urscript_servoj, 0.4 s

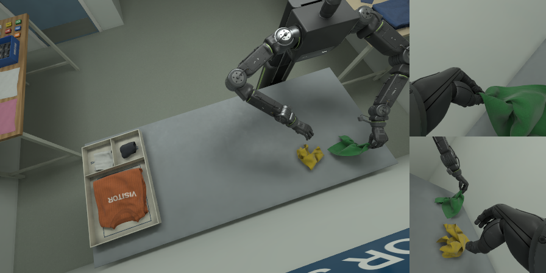R joints 75 70 -97 116 71 -14 5, 501 -180 201, 25 28 -93, 63 68 37, 41, tips 13 12 105, 18 65 105, 4 66 106, -10 66 102, -24 67 92. L joints 70 43 -100 83 -7 -26 96, 665 170 133, 46 -13 -88, -84 26 -48, 0, tips 12 -32 106, 17 -42 105, 4 -40 106, -11 -38 102, -23 -40 92. Torso joints 800. Base. Camera 731 -743 1187, -36 3 -93, 27 96 -7
servoj([1.3015, 1.2250, -1.6923, 2.0216, 1.2448, -0.2465, 0.0809]) # right
rq_move(126) # right
set_thumb([0.013, 0.012, 0.105]) # right
set_index([0.018, 0.065, 0.105]) # right
set_middle([0.004, 0.066, 0.106]) # right
set_ring([-0.010, 0.066, 0.102]) # right
set_little([-0.024, 0.067, 0.092]) # right
servoj([1.2201, 0.7424, -1.7421, 1.4563, -0.1308, -0.4500, 1.6761]) # left
rq_move(255) # left
set_thumb([0.012, -0.032, 0.106]) # left
set_index([0.017, -0.042, 0.105]) # left
set_middle([0.004, -0.040, 0.106]) # left
set_ring([-0.011, -0.038, 0.102]) # left
set_little([-0.023, -0.040, 0.092]) # left
set_torso([0.800])
set_base([0.000, 0.000, 0.0000])

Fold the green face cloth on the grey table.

servoj([1.3027, 1.2253, -1.6919, 2.0224, 1.2444, -0.2482, 0.0820]) # right
rq_move(125) # right
set_thumb([0.013, 0.012, 0.104]) # right
set_middle([0.004, 0.066, 0.105]) # right
servoj([1.4135, 0.8849, -1.8188, 1.7764, 0.0720, -0.6379, 1.5806]) # left
set_thumb([0.015, -0.053, 0.098]) # left
set_index([0.016, -0.031, 0.101]) # left
set_middle([0.004, -0.034, 0.103]) # left
